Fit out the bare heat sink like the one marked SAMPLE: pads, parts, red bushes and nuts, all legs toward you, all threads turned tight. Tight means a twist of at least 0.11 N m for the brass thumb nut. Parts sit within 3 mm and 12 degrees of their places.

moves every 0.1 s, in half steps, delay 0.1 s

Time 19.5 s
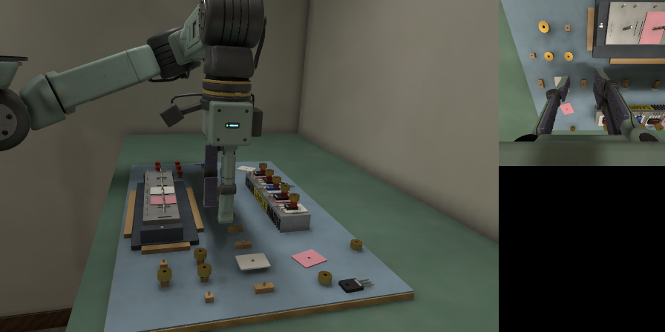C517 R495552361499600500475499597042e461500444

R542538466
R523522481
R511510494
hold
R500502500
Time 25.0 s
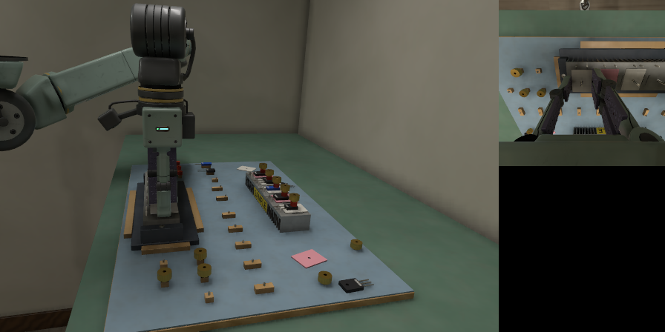C517 R469555374500600500475500597034e449501462

R500500500
hold
hold
R500500500500500500510
R500500500500500500505
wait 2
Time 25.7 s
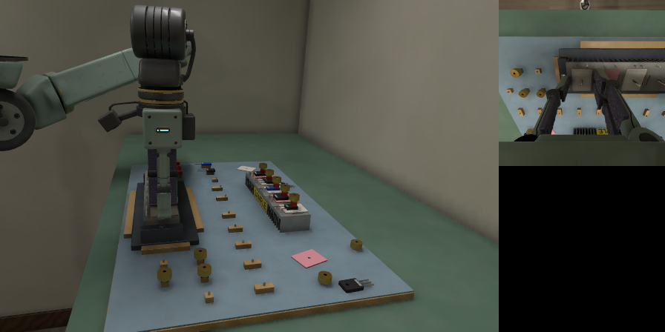C517 R469555374500600500475500597044e449501462

R500494500
R500484500
R504470499500498500500
R514454499
R532446498500496500500
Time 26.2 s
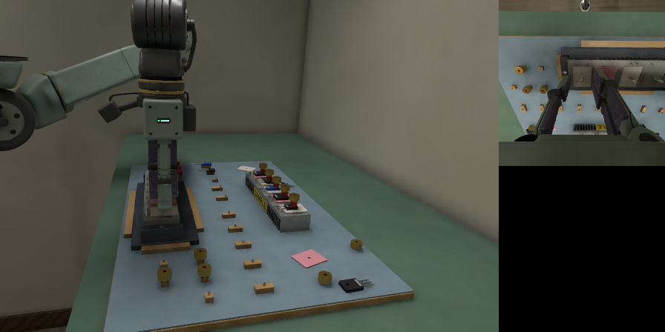C517 R470550374500600500474500597039e448500461

R552450494500494500500
R569462493502490499461
R581480491502488499500
R586496492500488497500
R588504491500490497500
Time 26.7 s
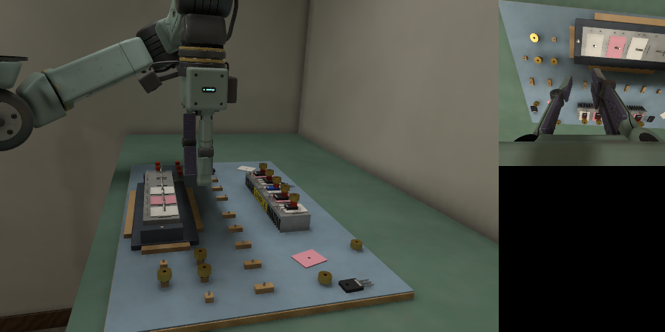C517 R486541372500600500466500594029e452495455

R586510492500490497500
R588520491500488497500
R589536492500488497500
R589552492500488497500
R589560492502488496500
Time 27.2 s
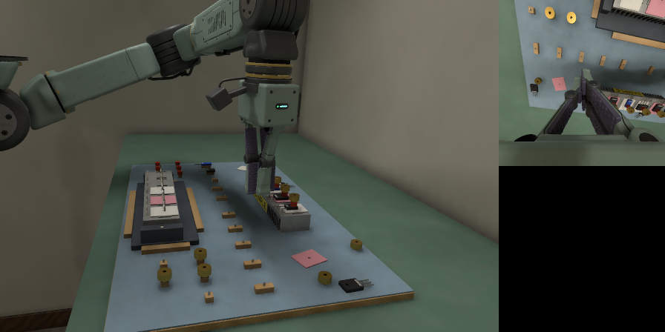C517 R509546369501600501457499590000e459498445

R591566491502488496500
R583562492500488497500
R573554492499490496500
R559542493499492496500
R542528494500494497500
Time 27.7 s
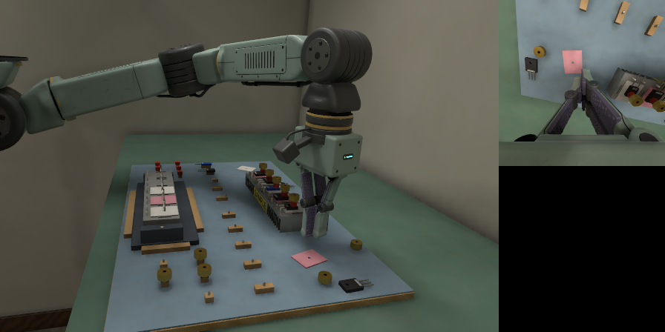C517 R530561367502600502448500585000e468507433

R524516498
R508508501
hold
R499502498
hold
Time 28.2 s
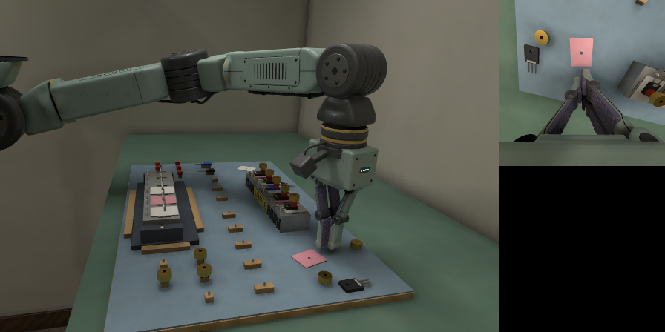C517 R535564366503600502446500584000e470510429

hold
hold
R501504502
R501508502
R501510502
R500508500
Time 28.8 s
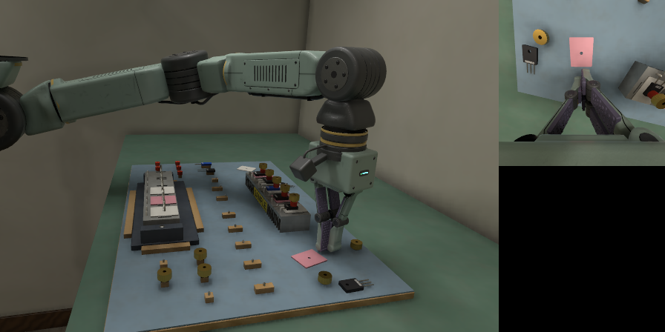C517 R535565366503600502446500584000e470511429

R500506500
hold
R496502498500498500500
R492502496500494500500
R483502495500480500500
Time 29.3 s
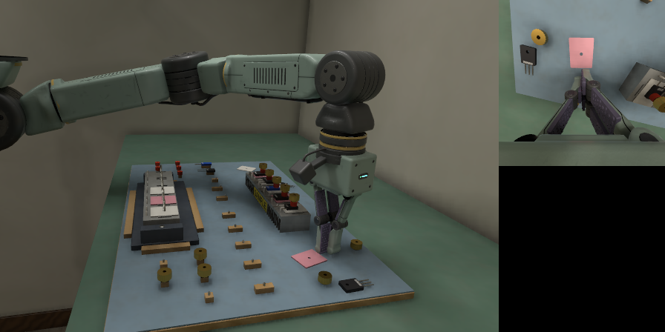C517 R535566366503600502445500584000e470511430

R475502495500466500500
R472502494500458500500
R472502491500456500500
R470502488501454502500
R471502487501454502500e494484502
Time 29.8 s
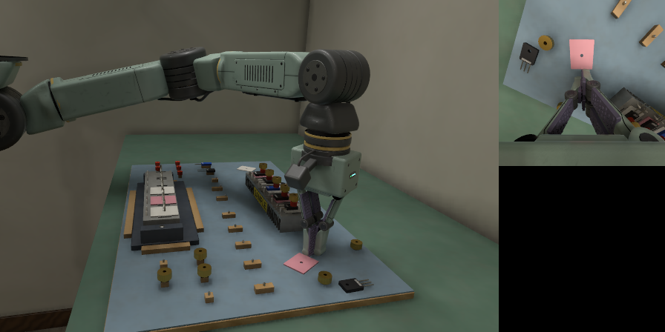C517 R528566365502600502421500561000e468509432

R475502482500456500500
R478502479500458500500
R481502477500464500500
R484502474500468500500
R486502470500470500500
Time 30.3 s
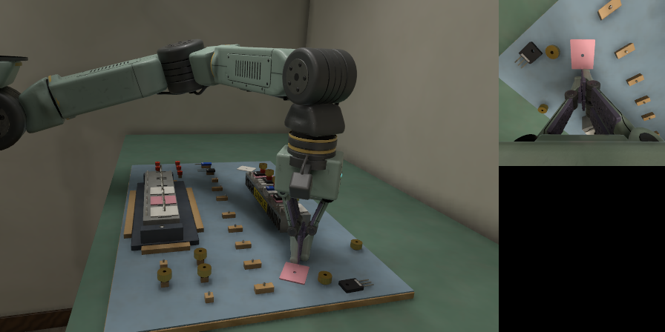C517 R522566360501600503404500528000e468506431

R488502469500468500500
R489502473501468502500
R489502473501470502500
R489502470500470500500
R493502469500470500500
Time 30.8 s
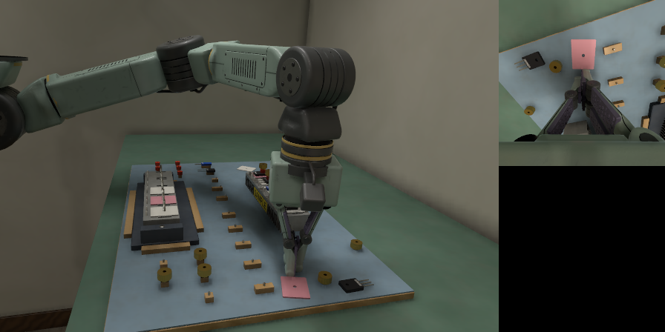C517 R518566353500600504400500499000e469504426

R494502471500472500500
R496502473500474500500
R496502480500480500500
R499502486500488500500
R501498494500494500500
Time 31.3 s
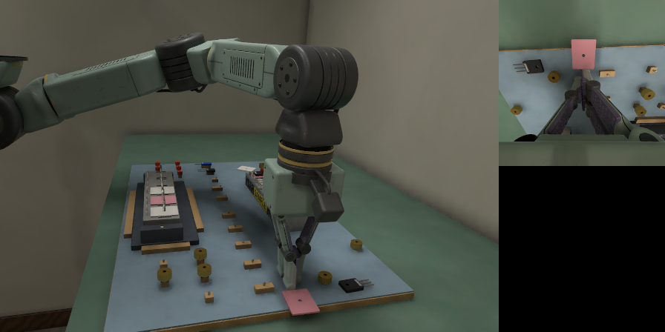C517 R517566346499600504403500477000e470504421

R500494500500498500540
R500482503500500500540
R500468500500500500540
R504460489506500501539
R507464471513500503500
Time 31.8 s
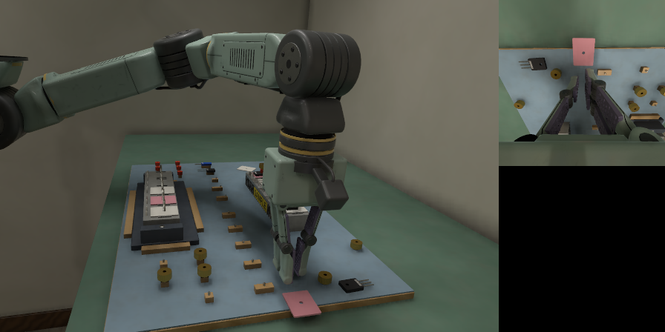C517 R517561346499600504403500475015e469502420

R513486446521502506500
R517506432526502507500
R513520443524500504500
R506522467515500503500
R504516486
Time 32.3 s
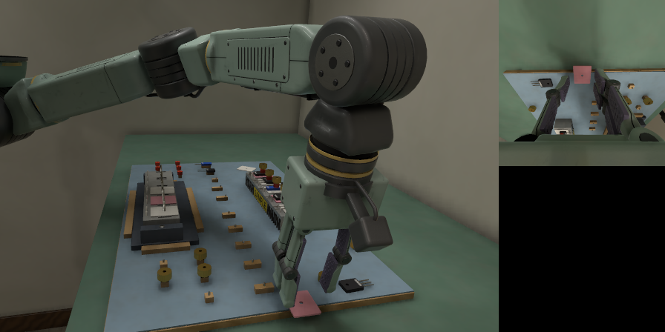C517 R520560332494597522403500476042e470504394

R503510495
hold
hold
R500502500
hold
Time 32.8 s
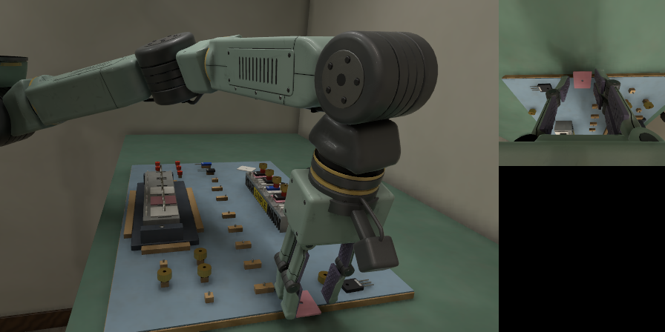C517 R520562331494597523403499476042e470506390

hold
hold
R498508501
R498516501
R498518501
R500514500
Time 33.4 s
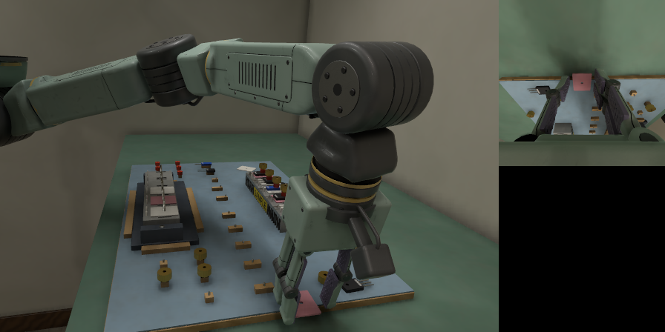C517 R520564331494597523403499476042e471506390

R500508500
R500504500502498499487
hold
R500502500500500500500
hold
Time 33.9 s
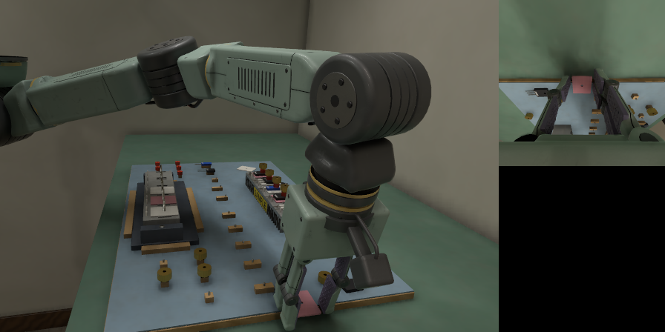C517 R520566331494597524403500475037e471507390

hold
hold
R500500500500500500495
R500494500
R498486501
R492474509500494500500
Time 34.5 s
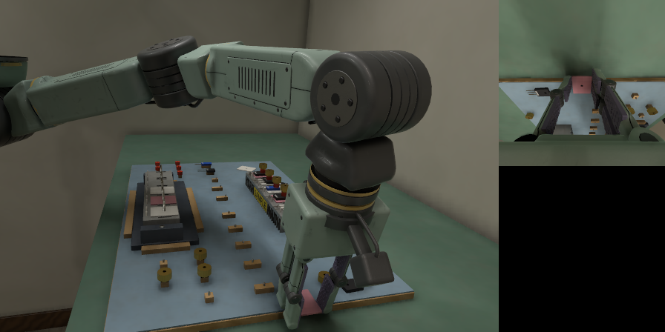C517 R520565331494597524403500475033e471507390

R483466524500486500500
R467462548498476501500
R453464569498464501500
R444464584501458502500
R441464586501454502500
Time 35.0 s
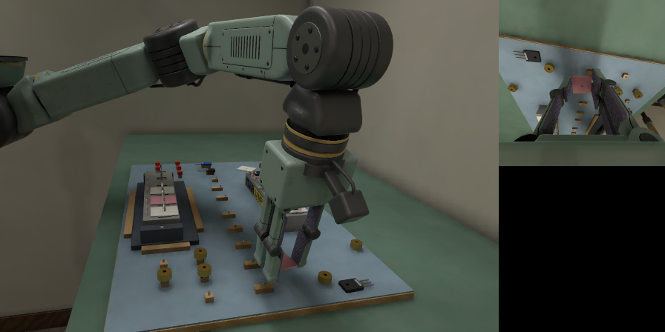C517 R512556343490597521410501456033e470500404

R440462588500452503500
R438462592501452504500e465474606
R438462592501452504500e459480605
R438464589500454503500e455490603
R437466590501452502500e449498603
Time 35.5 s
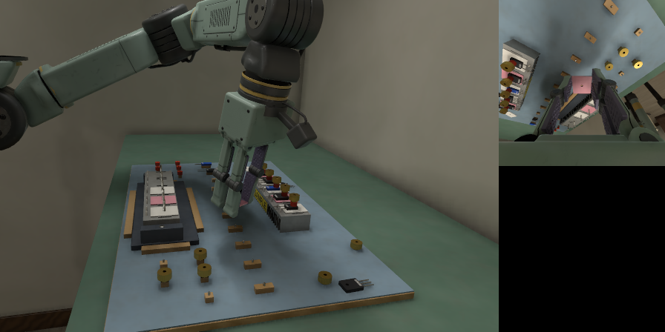C517 R496547367482597515437500422033e461491432

R438470589501452502500e443498598
R441482589500454503500e440512598
R438492592500452503500e431516599
R438504592500452503500
R437512590501452502500
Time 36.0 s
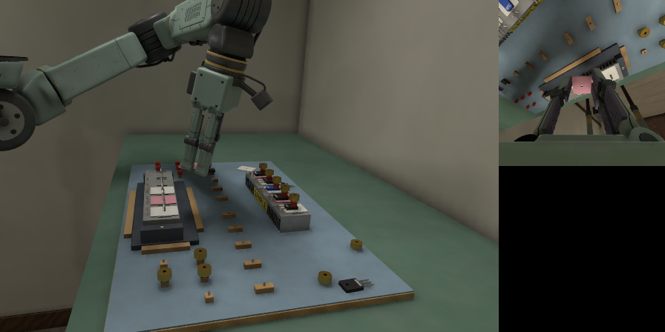C517 R480542391477597505476500403033e446492460

R438520589501454502500
R438524589500454503500
R443524582500458503500
R450522572501462502500
R467514548501476502500
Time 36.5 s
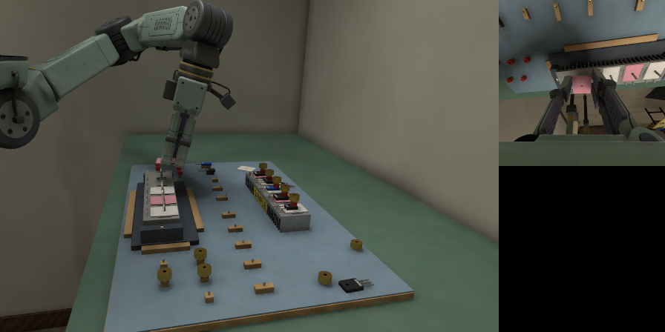C517 R465547414476597496517500401033e419493480

R483508524500488500500
R495508509
R498506504
hold
hold
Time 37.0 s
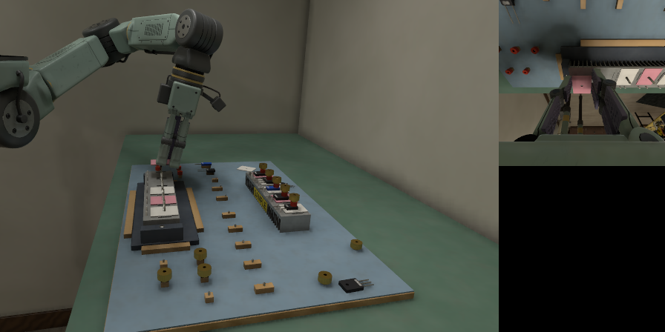C517 R461549420477597494525500403033e409494484

R502500499
hold
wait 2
R500502500
R497506500
R496510498
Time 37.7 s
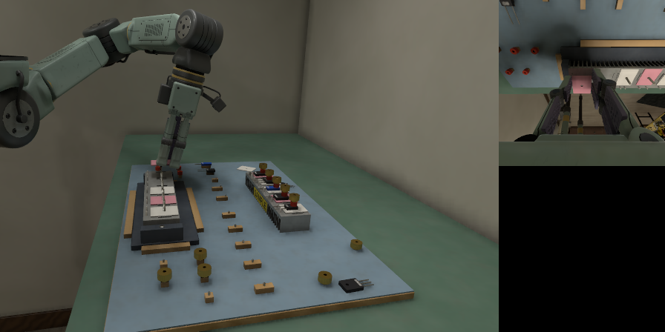C517 R461550419477597494525500403033e409494484

R499510498
R500510500
R500510500
R500510500
R500508500
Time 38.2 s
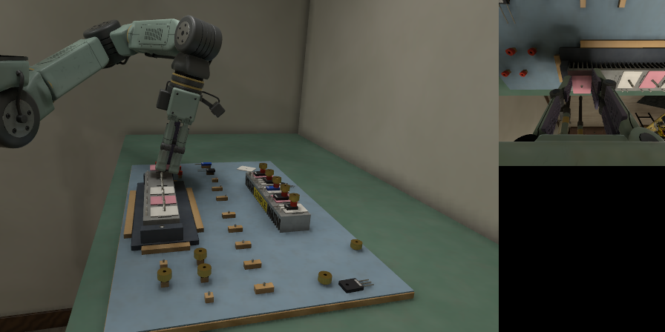C517 R461552419477597494525500403033e409495485

R500508500
R500510500
R500510500
R500506500
R500502500
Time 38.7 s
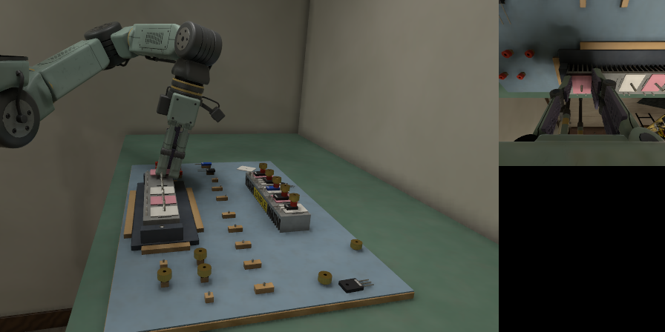C517 R461555419477597494525500403033e410496485

hold
hold
R500500500500500500510
R500500500500500500506
hold
hold
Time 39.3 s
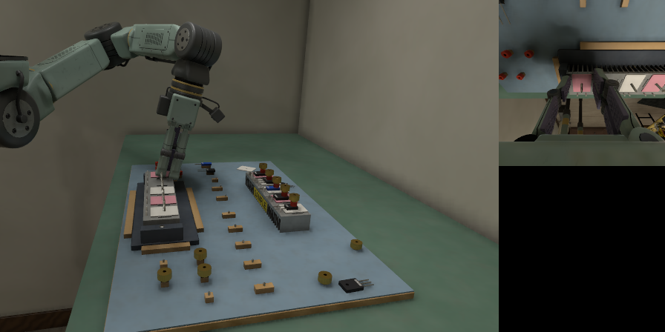C517 R461555419477597494525500403040e409497485

R500494500
R500484500
R505466506500502500500
R510448515502506499500
R519444533500512497500
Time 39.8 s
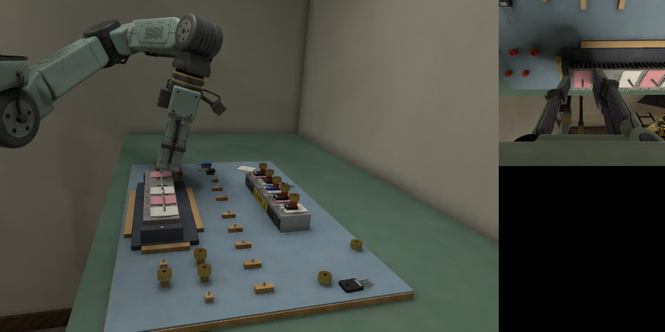C517 R462550420477597494524500403040e409495485

R530456553501520494500
R539476567501524492461
R543490576502528490500
R544502580502530490500
R547512583501530492500
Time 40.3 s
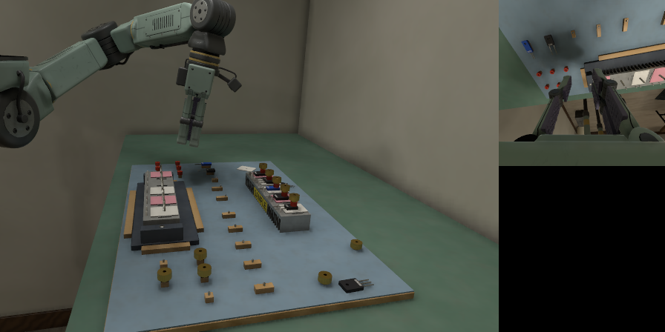C517 R471542436483598499504500400032e408496486

R547526583500530490500e491516508
R546540579500530490500e491516508
R544554580501530489500e493534513
R546566582500530490500
R543566576500526490500
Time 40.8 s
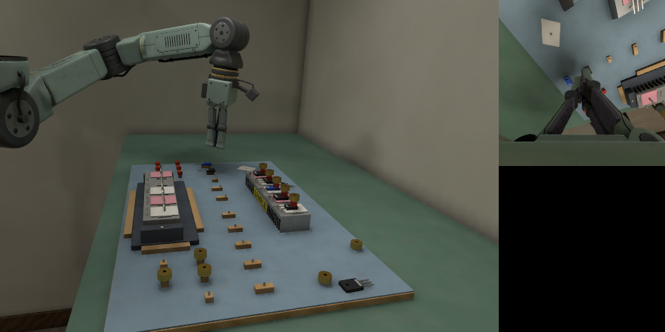C517 R484551457491600502476499403000e406504489

R536558563498524491500
R528546547499518493500
R515532529501510494500
R507518512
R501510504502502499500
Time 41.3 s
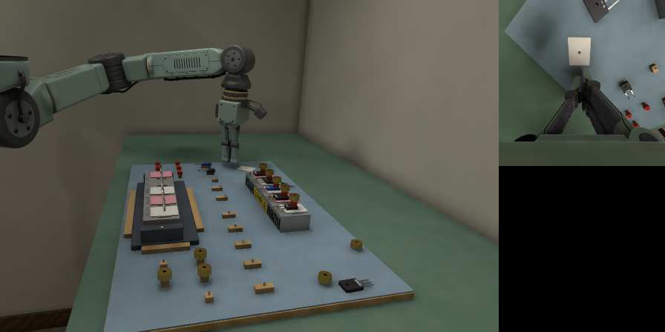C517 R491563470497600501461500408000e406514492

hold
R502502499500500500500
hold
R500500500
hold
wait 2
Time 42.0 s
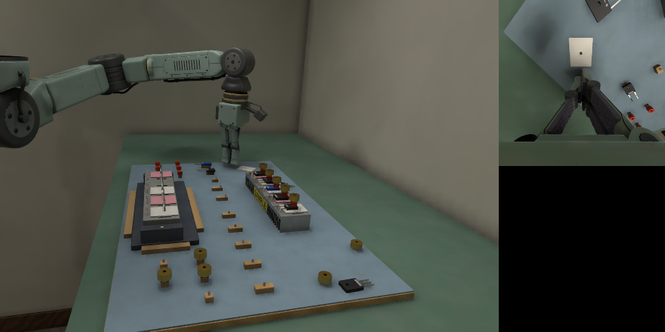C517 R491564470497600501461500408000e406514492

R500504500
R500508500
R500510500
R500508500
hold
R501502502
